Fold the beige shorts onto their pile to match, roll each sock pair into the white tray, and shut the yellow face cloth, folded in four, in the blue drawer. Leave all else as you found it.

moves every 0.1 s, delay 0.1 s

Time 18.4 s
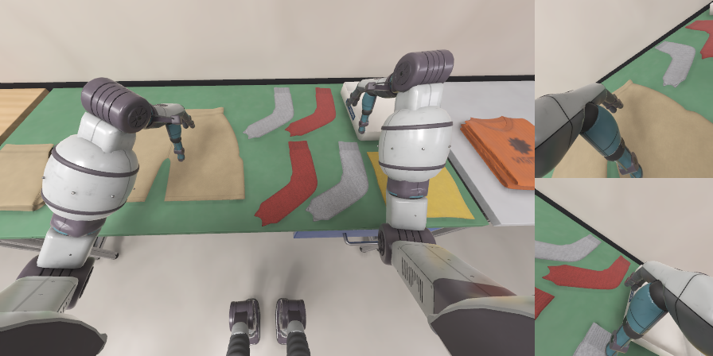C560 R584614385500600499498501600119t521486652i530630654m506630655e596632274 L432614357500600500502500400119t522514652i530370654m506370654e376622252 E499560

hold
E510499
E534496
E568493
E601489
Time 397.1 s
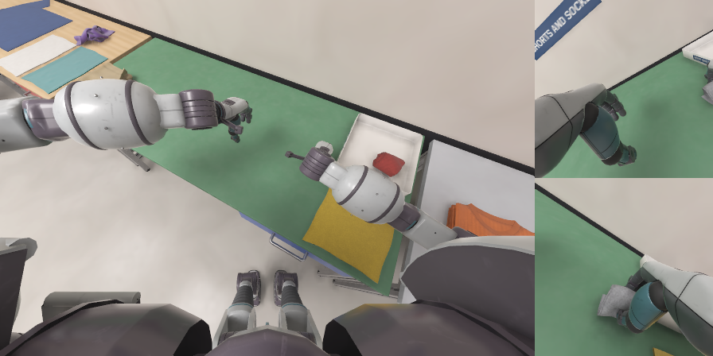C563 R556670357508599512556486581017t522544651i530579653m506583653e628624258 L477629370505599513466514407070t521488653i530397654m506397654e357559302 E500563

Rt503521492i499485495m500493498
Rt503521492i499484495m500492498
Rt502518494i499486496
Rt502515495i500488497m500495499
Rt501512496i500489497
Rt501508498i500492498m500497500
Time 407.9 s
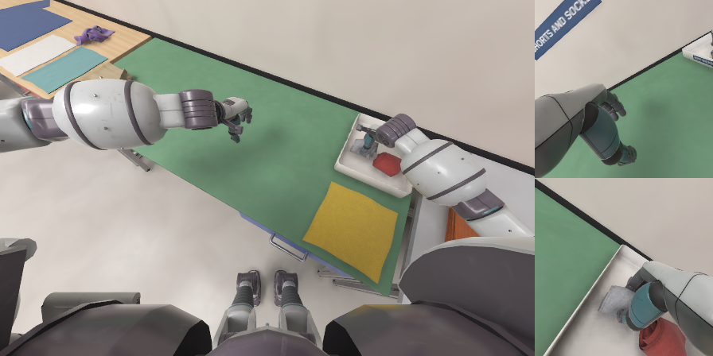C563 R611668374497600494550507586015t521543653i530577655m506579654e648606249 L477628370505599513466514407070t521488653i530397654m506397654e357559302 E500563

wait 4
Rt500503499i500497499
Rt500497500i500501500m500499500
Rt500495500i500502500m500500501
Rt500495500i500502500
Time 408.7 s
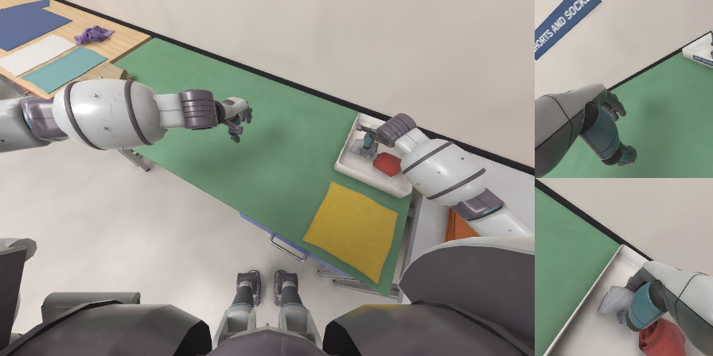C563 R611668374497600494550507586018t521540653i530578655m506579654e648606249 L477628370505599513466514407070t521488653i530397654m506397654e357559302 E500563

Rt500494500i500504500m500503500
Ri500504500
Rt500497500m500503499
Rt500498501m500504500
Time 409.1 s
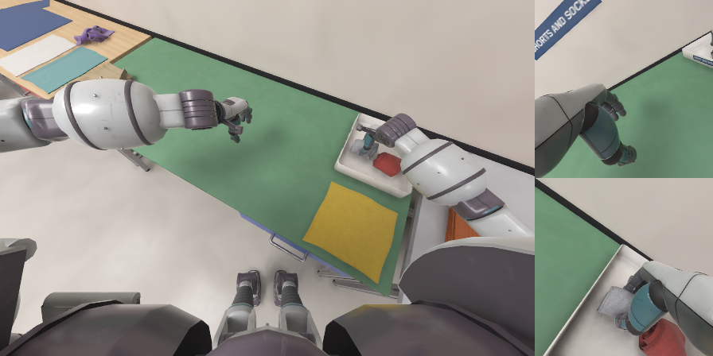C563 R611668374497600494550507586029t521533653i530583655m506582655e648606249 L477628370505599513466514407070t521488653i530397654m506397654e357559302 E500563

Rt500498500i500502500
hold
R500499500t500497500i500504500m500503500
hold
hold
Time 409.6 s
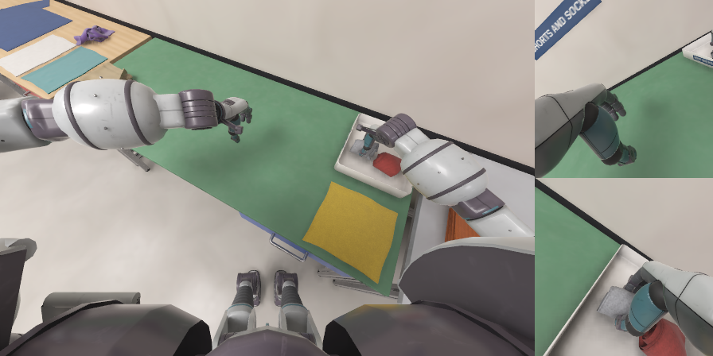C563 R611668374497600494550507586035t521530653i530585655m506586655e648606249 L477628370505599513466514407070t521488653i530397654m506397654e357559302 E500563

hold
Rt501497500i500503500m500503500
hold
hold
Rt500499500
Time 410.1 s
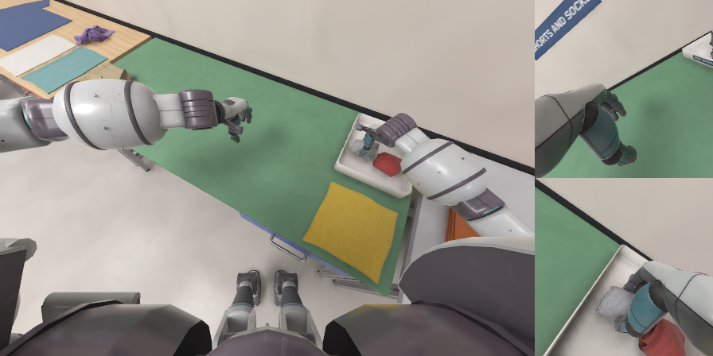C563 R611668374497600494550507586043t521527653i530590655m506590655e648606249 L477628370505599513466514407070t521488653i530397654m506397654e357559302 E500563

hold
Rt500499500i500501500m500501500
Rt500497500i500503500m500503500
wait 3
Rt500497500i500503500m500503500
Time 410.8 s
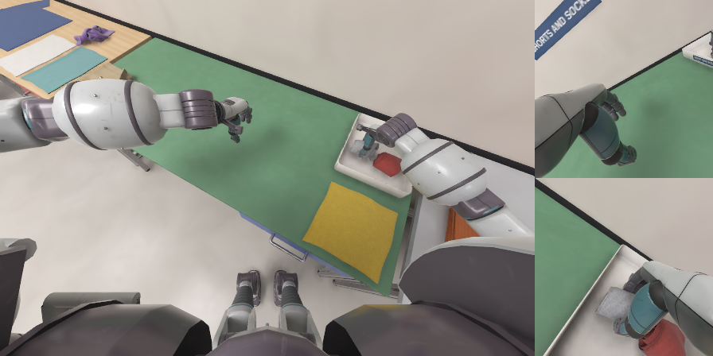C563 R611668374497600494550507586050t521523653i530593655m506593655e648606249 L477628370505599513466514407070t521488653i530397654m506397654e357559302 E500563

hold
R500499500
hold
hold
Rt500499500i500501500m500501500
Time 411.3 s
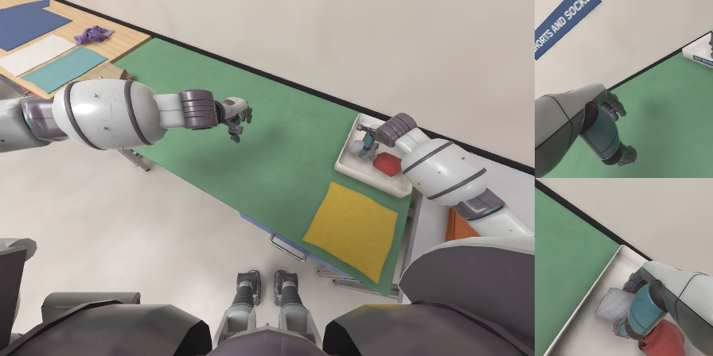C563 R611667374497600494550507586055t521520653i530596655m506596655e648606249 L477628370505599513466514407070t521488653i530397654m506397654e357559302 E500563

Rt500497500i500503500m500503500
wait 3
Rt500496500i500503500m500503500
hold
hold
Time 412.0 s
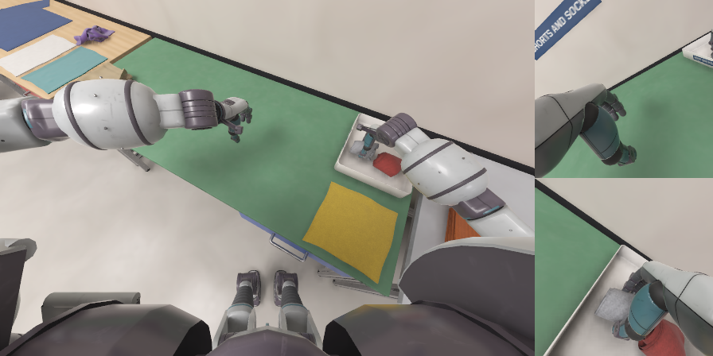C563 R611667374497600494550507586062t521517653i530599655m506600655e648606249 L477628370505599513466514407070t521488653i530397654m506397654e357559302 E500563

hold
Rt500497500i500503500m500503500
hold
hold
Ri500501500m500501500
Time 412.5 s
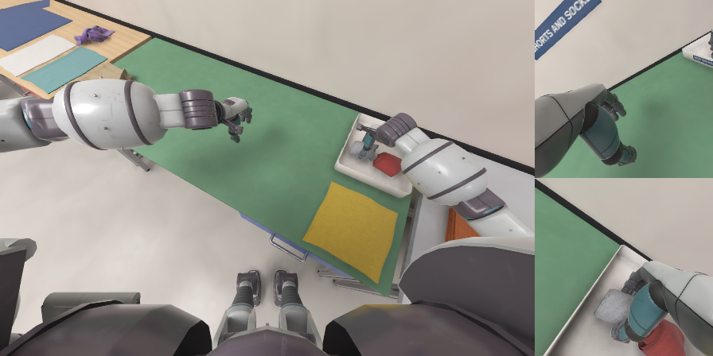C563 R611667374497600494550507586071t521512654i530604655m506604655e648606249 L477628370505599513466514407070t521488653i530397654m506397654e357559302 E500563

R500499500t501497500i500503500m500503500
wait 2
Rt500498500i499502500m500502500
Rt500496500i499503500m500503500
Rt500497500i500503500
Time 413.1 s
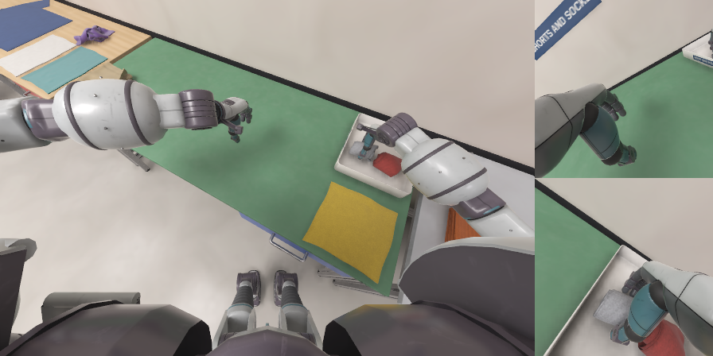C563 R611667374497600494550507586078t522509654i530607655m506607655e648606249 L477628370505599513466514407070t521488653i530397654m506397654e357559302 E500563

hold
Rt500498500i500502500m500502500
Rt500497500i500503500m500503500
Rm500503500
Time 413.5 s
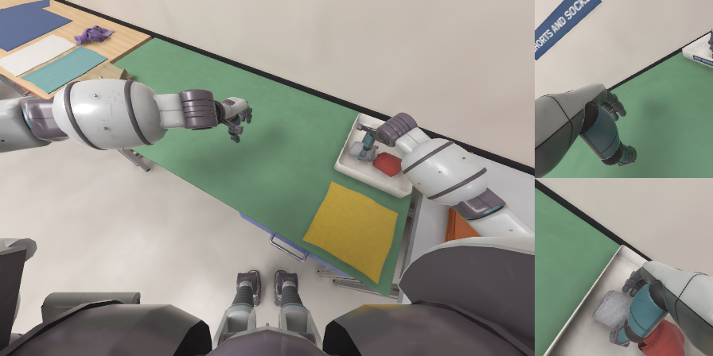C563 R611667374497600494550507586084t521506654i530610655m505610655e648606249 L477628370505599513466514407070t521488653i530397654m506397654e357559302 E500563

hold
Rt500497500i500503500m500503500
Rt500496500i500503500m500503500
R500499500
hold
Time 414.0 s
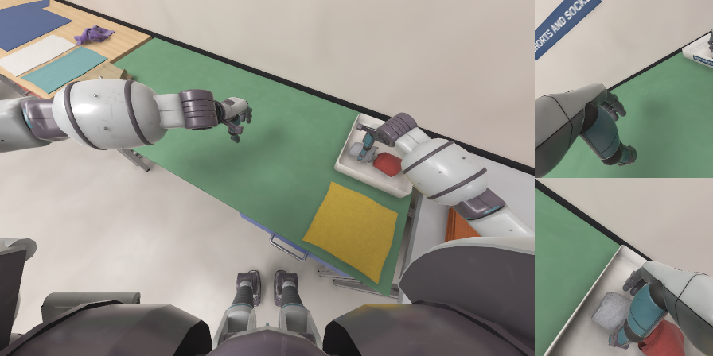C563 R611667374497600494550507586094t521501654i530615655m505615655e648606249 L477628370505599513466514407070t521488653i530397654m506397654e357559302 E500563

R500498500t500498500i500503500m500503500
R500492500t500494500i500507500m500507500e504493501
R500483500501500500500
R500477500502500499500
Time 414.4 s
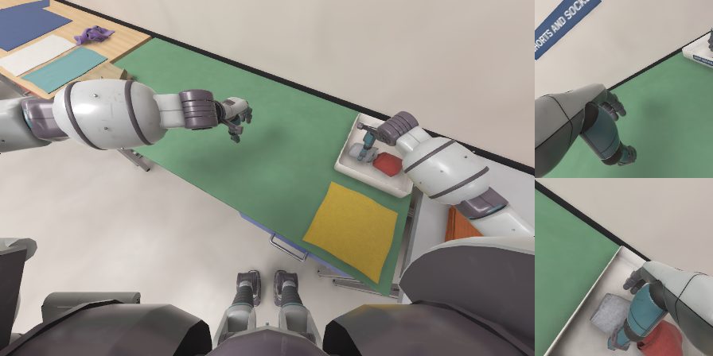C563 R611665374497600494550506586104t521496654i530620655m505620655e649605249 L477629370505599513466514407070t521488653i530397654m506397654e357559302 E500563

R499477498
R500474499502499499500
R500472499502498499500
R500473496502497499500
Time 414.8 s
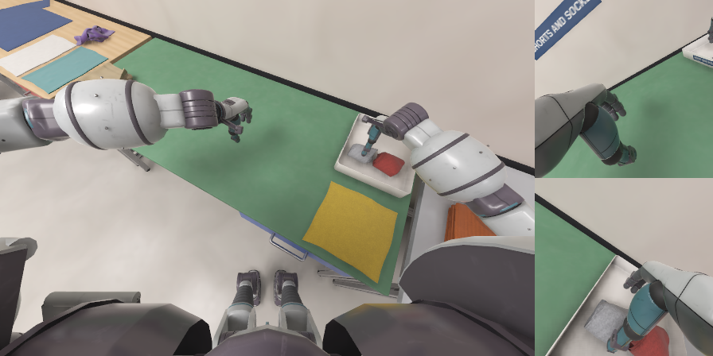C563 R611654374498600498549503587108t521494653i530622655m505622655e652601249 L477629370505599513466514407070t521488653i530397654m506397654e357559302 E500563

R501472494502496499500
R503472490502496499500
R503473487502496499500
R503474484502495499500e518471486
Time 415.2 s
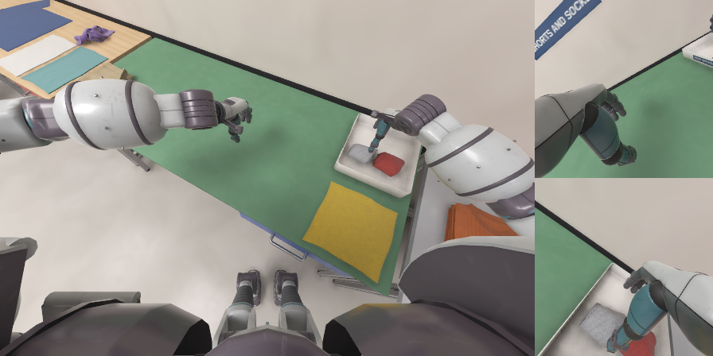C563 R612643371500600501544499590108t521494654i530622655m505622655e656595247 L477629370505599513466514407070t521488653i530397654m506397654e357559302 E500563

R503476482502495499500e519467484
R505477480502496499500
R505480479501497500500
R505483479501497500500
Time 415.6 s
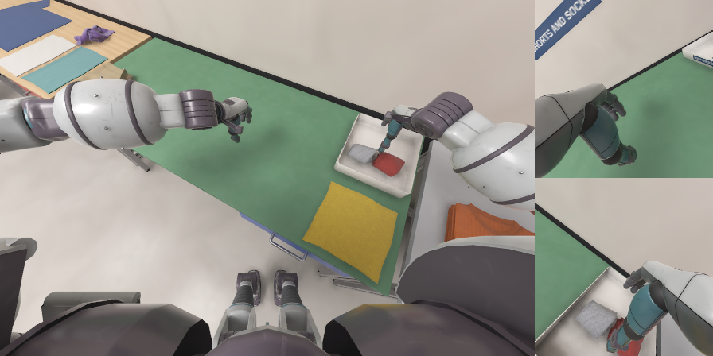C563 R613633364502600504539495592108t521494654i530622655m505622655e664582240 L477629370505599513466514407070t521488653i530397654m506397654e357559302 E500563

R504485481501497500500
R504487482501497500500
R503490485501497500500
R502495492
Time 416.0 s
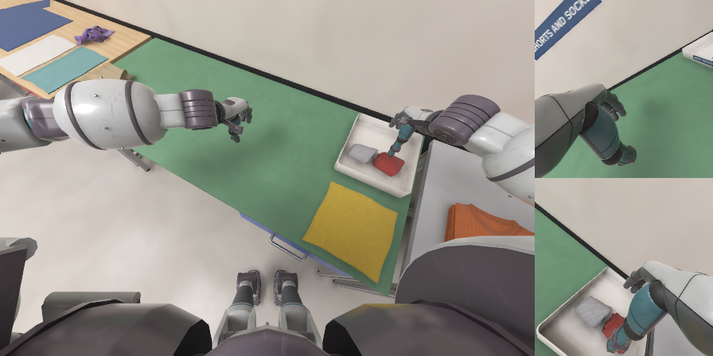C563 R615627356502600506535493594108t521494654i530622655m505622655e670564233 L477629370505599513466514407070t521488653i530397654m506397654e357559302 E500563

hold
hold
hold
hold
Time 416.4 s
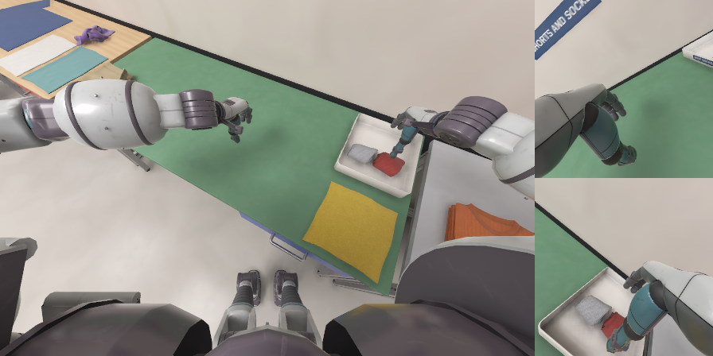C563 R615626355502600507534493594108t521494654i530622655m505622655e672556232 L477629370505599513466514407070t521488653i530397654m506397654e357559302 E500563

R500500499
hold
R500499499
hold
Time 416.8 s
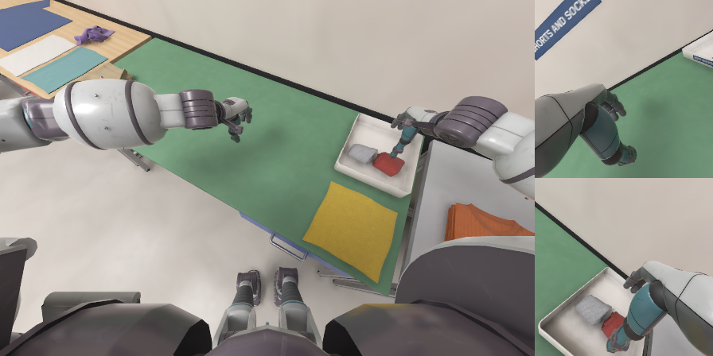C563 R615626354502600507534493594108t521494654i530622655m505622655e672556232 L477629370505599513466514407070t521488653i530397654m506397654e357559302 E500563

R500500500
hold
hold
B497500498
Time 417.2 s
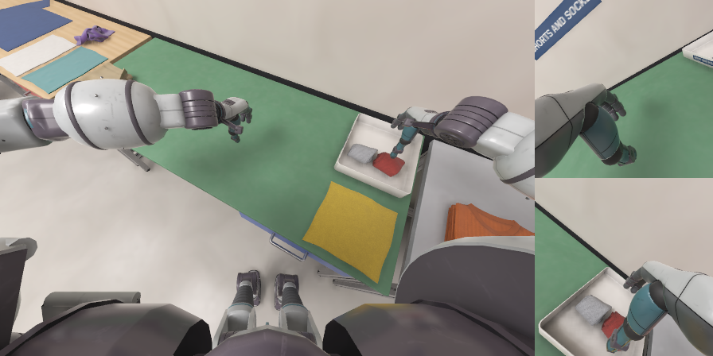C563 R615626354502600507534493594108t521494654i530622655m505622655e672556232 L477629370505599513466514407070t521488653i530397654m506397654e357559302 E500563

B490499492
B479497483
B468496474
B458495467
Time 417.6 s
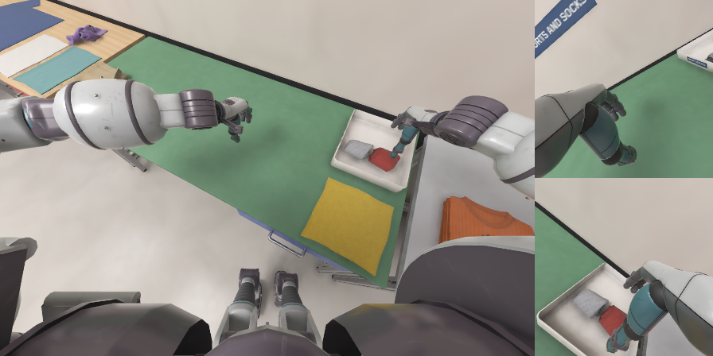C563 R616626354502600506534494594108t521494654i530622655m505622655e672556233 L477629370505599513466514407070t521488653i530397654m506397654e356559300 E500563

B449494460
B442494454
B437494450
B433494447
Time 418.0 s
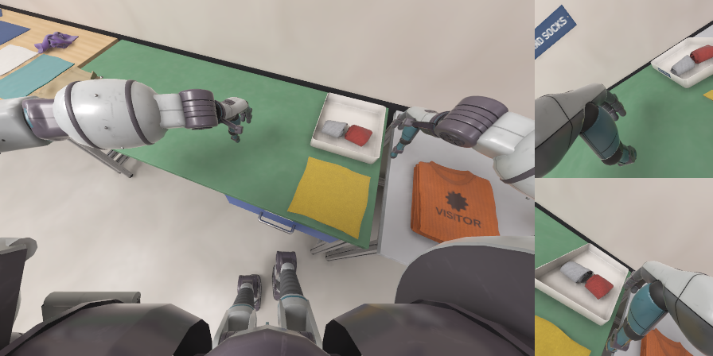C563 R615626354502600506534493594108t521494654i530622655m505622655e671556238 L477629370505599513466514407070t521488653i530397654m506397654e355559302 E500563

B431493445
B430493444
B431494445
B434494447
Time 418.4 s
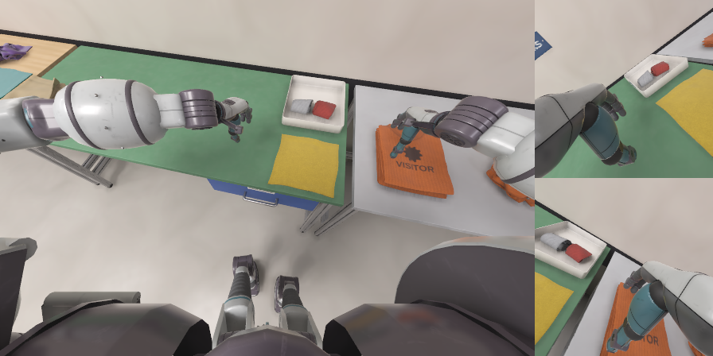C563 R615626354502600507534493594108t521494654i530622655m505622655e671555239 L477629370505599513466514407070t521488653i530397654m506397654e354559303 E500563

B439494451
B446494456
B453495462
B462496469
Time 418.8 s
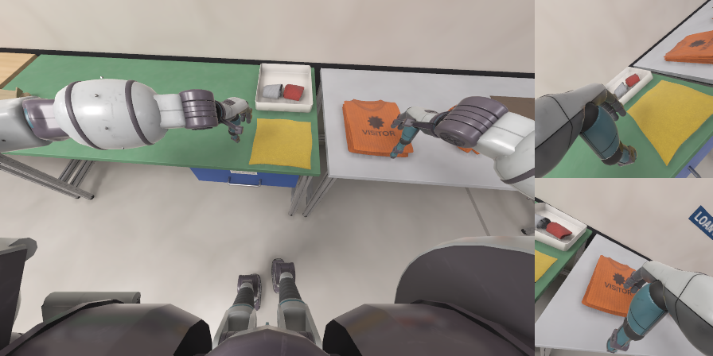C563 R615626355502600507534493594108t521494654i530622655m505622655e671555238 L477628371505599514466514407070t521488653i530397654m506397654e355559303 E500563

B471497477
B482498485
hold
hold
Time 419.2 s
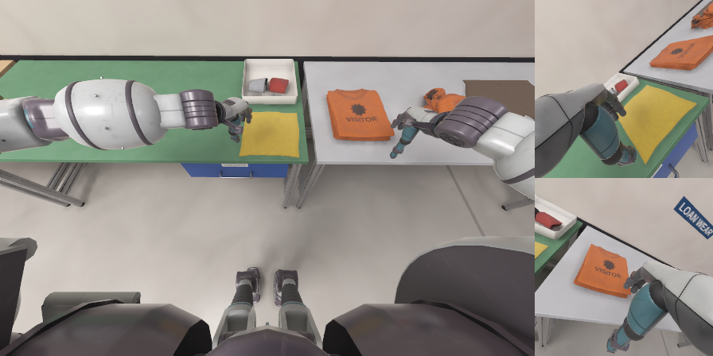C563 R615626355502600507534493594108t521494654i530622655m505622655e672555234 L477628371505599514466515407070t521488653i530397654m506397654e356559303 E500563

hold
hold
hold
hold
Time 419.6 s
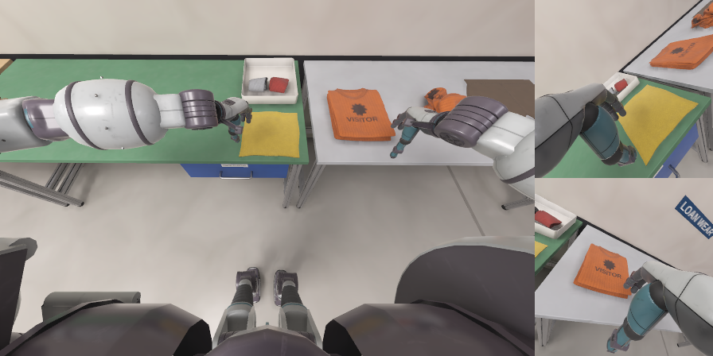C563 R615626354502600506534493594108t521494654i530622655m505622655e672556231 L477629370505599513466514407070t521488653i530397654m506397654e357559301 E500563

hold
hold
hold
hold
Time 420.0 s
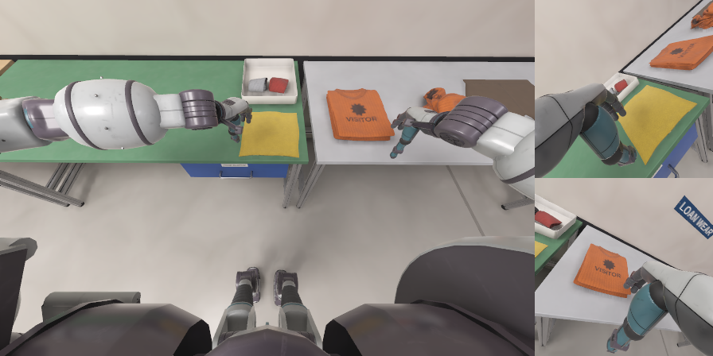C563 R615626354502600507534493594108t521494654i530622655m505622655e672556232 L477629370505599513466514407070t521488653i530397654m506397654e357559302 E500563

hold
R494500502t500503500i500497500m500497500 L500500502500499500500t500495500i500504500m500503500
R487500506500499500500t500506500i500494500m500493500 L500500506i500502500m500501500
R482501510500498500500t500509500i500491500m500490500 L499501510499498500500t501485499i500509499m500504499
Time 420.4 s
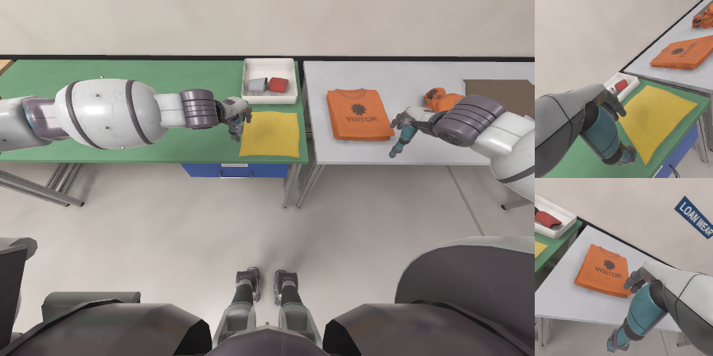C563 R614626355502600507534493594104t521496654i530620655m505620654e672558233 L477629371505599513467514407066t521485653i530399654m506398654e357559302 E500563

R481500512500498500500t500510500i500490500m500489500 L499501511499498500500t500498500i500502500m500502500
R479501512500498500500t500510500i500490500m500489500 L499502511499497500500t500495500i500504500m500503500
R478501512500498500500t500510500i500490500m500489500 L499502511499497501500t500505501i500498501
R477501512500498500500t500509500i500490500m500495500 L500501511499497501500
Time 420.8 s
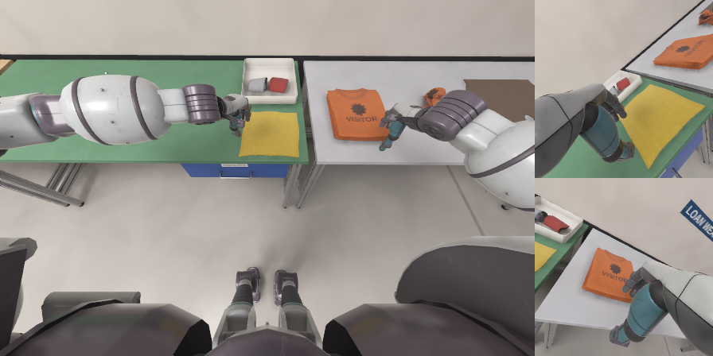C563 R606626359502600506531494595078t522508654i530607655m505606655e667574237 L477629375504599512470513405055t521478653i530404654m506401654e358559304 E500563

R476502513500497500500t500508500i500496500m500495500 L500502512499497500500i500498500
R475502514500497500500t500502500i500496500m500496500 L500504513499497500500
R474502515500497500500t500502500 L499504513499497500500t500501500
R474502515m500499500 L500504514499497500500e507499508
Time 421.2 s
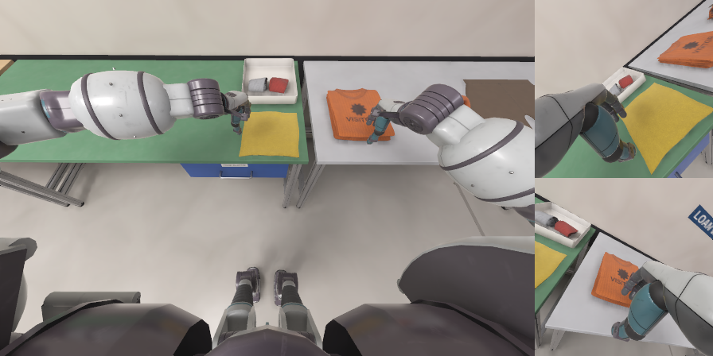C563 R595627365501600506527494596063t522516654i530600655m505600655e660587245 L477630380503599510474511404060t522482653i530402655m506402654e361560306 E500563

R473504515500498500500t500511499i500493499m500496499 L500505514499497500500e508499508
R473504515500497500500t500501500i500499500m500499500 L500506514499497501500e508501508
R473504515500496500500t500499500i500501500 L500506513499496501500e508502507
R473505516500497500500 L500507513499496500500e508503507
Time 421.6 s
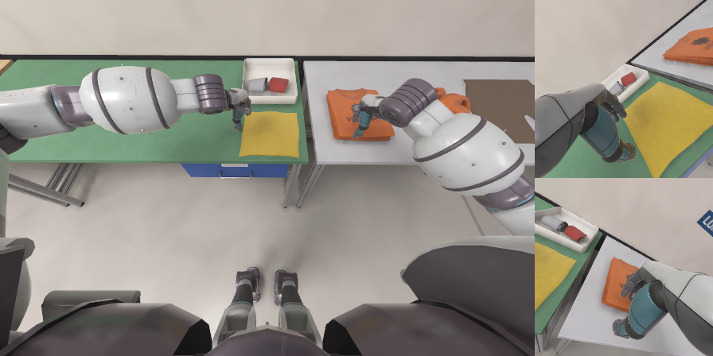C563 R584628372501600506524494597055t522521653i530596655m505597654e652598255 L477633386502600508478509403060t521482653i530402655m506402654e364560310 E500563

R473505516500497500500 L500507513499496500500
R472506516500497500500i500501500 L499508512499496501500
R473505516501497500500 L500507512499496501500
R474506516500497500500 L501508512499496500500
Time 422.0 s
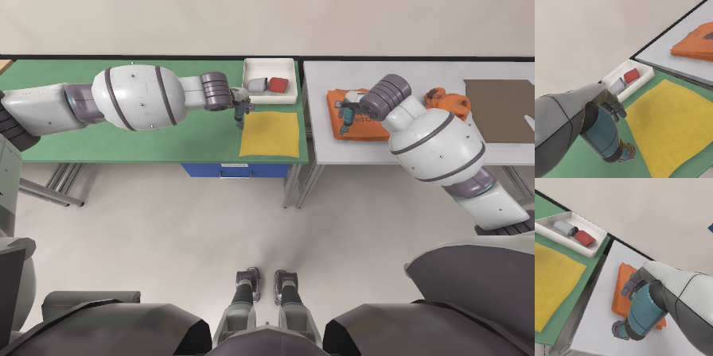C563 R573631378501600505519495598059t521518654i530598655m505598655e644605265 L476636391501600507484507401060t521482653i530402655m506402654e368562313 E500563

R475508515500497500500 L500509512499496500500
R474508516500497500500 L501510512499497500500
R474508516500497500500 L501510512499498500500
R475507516500496500500e483507518 L501512511500498500500
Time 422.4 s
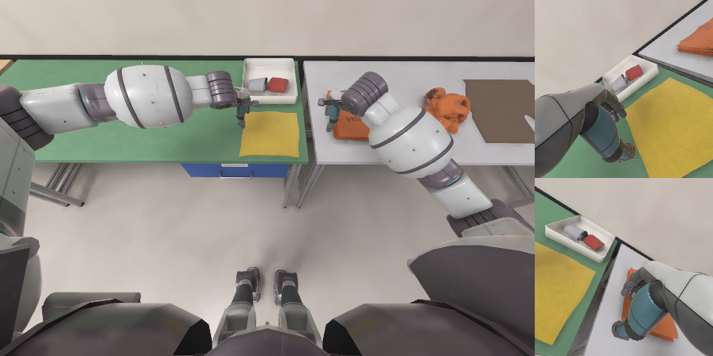C563 R562634385501600505515495599059t521518654i530598655m505598655e635611274 L477640396501600505489505401060t521482653i530402655m506402654e371564315 E500563

R476508515e484506516 L501514511500498500500
R477510515500497501500 L502517510499498500500
R476513516 L503517510e510506506
R477517517500498500500 L502518510500498500500e510506506
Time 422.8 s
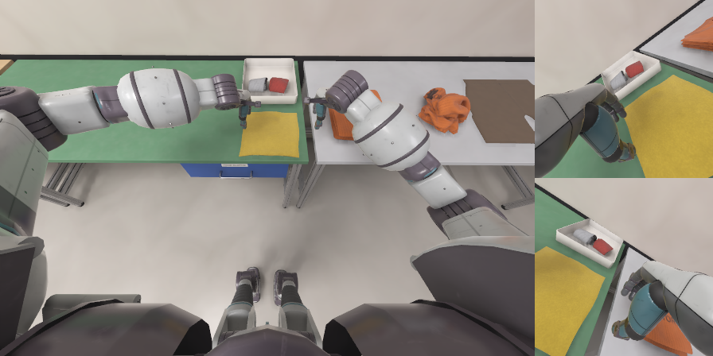C563 R552638392500600504511496599059t521518654i530598655m505598655e627614281 L477646401501600503492503400060t521482653i530402655m506402654e375567317 E500563

R476520517500498500500 L502519510
R478522516500498500500 L501520508500498500500
R478523515499498500500 L502519507
R481524513500498500500 L502518505500499500500
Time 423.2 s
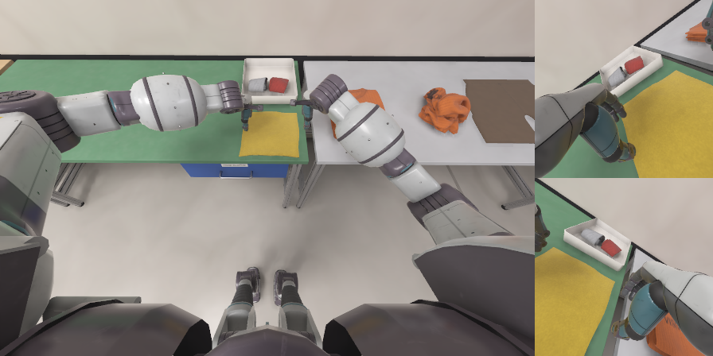C563 R542646398501600503508497600059t521518654i530598655m505598655e618617287 L478654404500600503494503400060t521482653i530402655m506402654e379570319 E500563

R484524512500498500500 L501518504499499500500
R487526509500498501500 L500518503499498500500
R489524508500498501500 L501516502e506506502
R493524505 L501517501e505506502
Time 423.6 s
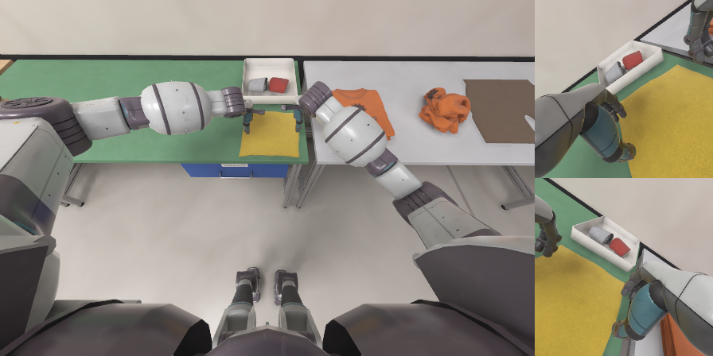C563 R536656403500600502505498600059t521518654i530598655m505598655e610621290 L479661406500600501496501400060t521482653i530402655m506402654e382574320 E500563

R495523504500499500500 L500515502e505506501
R496523502 L500515501
R497521502 L499513501
R498522500e498504496 L500514499
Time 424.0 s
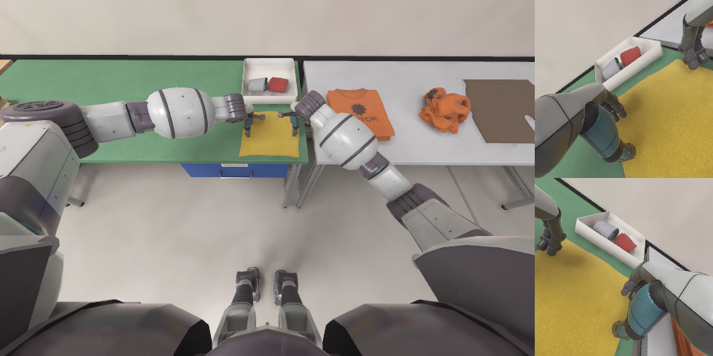C563 R534666405500600501504499600059t521518654i530598655m505598655e607623289 L479667407500600502496502400060t521482653i530402655m506402654e384577320 E500563

R500520500 L500513499
R500511501 L501507501
R500504500
L500503500
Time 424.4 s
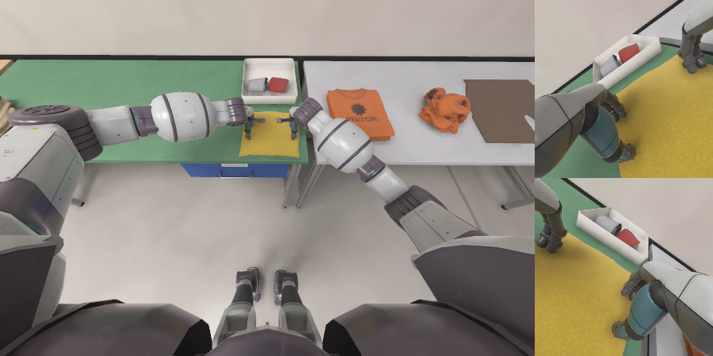C563 R533672405500600502504498600060t521518653i530598655m505598654e606624289 L479671407500600502496502400061t521483653i530402654m506402654e385579320 E500563

Rm500501500 Lm500499501
Rt500502500i500498500m500498500 Lt500498500i500502500m500501501
R500502500t500505500i500497500 Lt500495500i500503500m500501500
Rt501513498i500492499m500496499 Lt501484498i500510499m500504499
Rt501520497i500487498m500493499 Lt502475496i500515498m500508498
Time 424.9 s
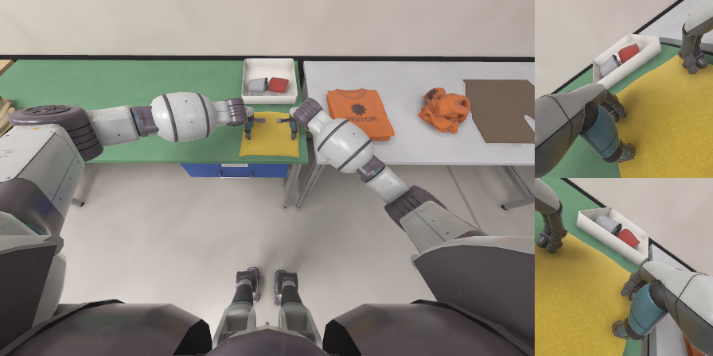C563 R534672405500600502504498600056t521520653i530596655m505596654e606624289 L479671407500600502496502400057t521481653i530404654m506403654e385579320 E500563

Rt501521496i500486498m500492499 Lt502472494i500518497m500510498
Rt501515497i500489498m500492499 Lt502482496m500509499
Rt500505500i500495500 Lt500496500i500506500m500506501
Rt500498502i500499501m500497501 Lt499505502i500500501
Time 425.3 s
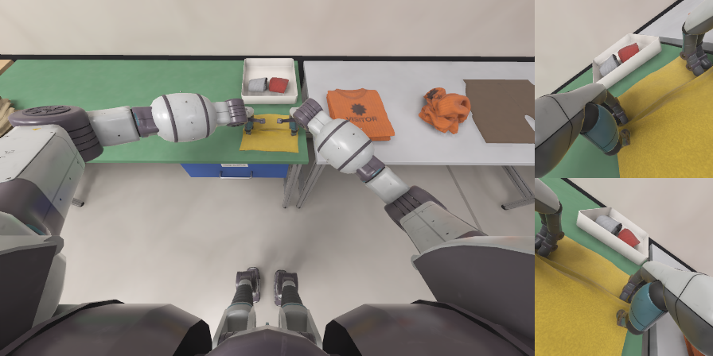C563 R533672405500600502504498600021t523542650i530582652m506587653e606624288 L479672407500600502496502400014t523453648i530422652m506415652e385579320 E500563

Rt499495502i500501501 Lt499507503i500498501
Rt499491502i500504501m500501501 Lt499511503i500494501m500498501
Rt499488502i500507501m500504501 Lt499514503i500490502m500495501
Rt499488502i500508501m500505501 Lt499514502i500490502m500494501
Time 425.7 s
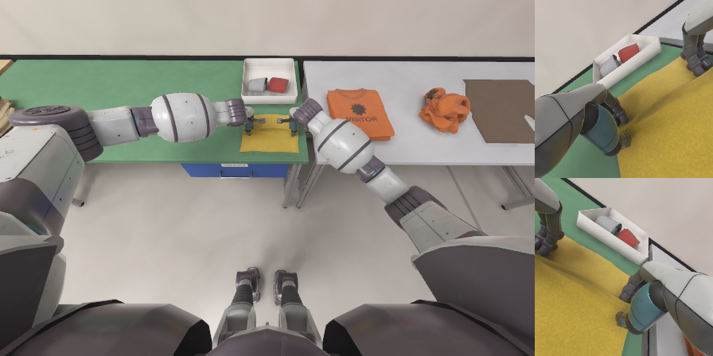C563 R533672405500600502504498600028t522536652i530583654m506586654e606624288 L479671407500600502496502400024t522461652i530418653m506416653e385579320 E500563

Rt500490501i500507501m500505501 Lt499513501i500492501m500494501
Rt500492500 Lt500510501i500495500m500496501
Rt500494500i500503500 Lt500508501i500496500m500497501
Rt500495500m500502500
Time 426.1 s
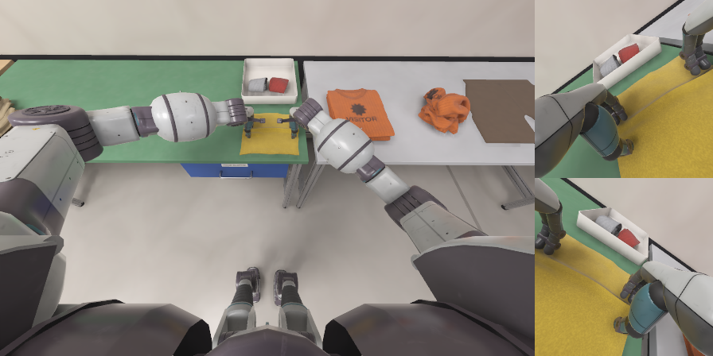C563 R534672405500600502504498600044t521525653i530591655m506590654e606624289 L479671407500600502496502400045t521474653i530409654m506410654e385579320 E500563

Rt500500501i500500499m500501500 Lt500498500i500503500m500502500
Rt501511499i500493499m500497499 Lt501489498i500506499m500503499
Rt502523495i500485497m500493498 Lt502477495i500513497m500507498
R500502501t503533490i500479495m500489497 Lt503468491i500518495m500510497
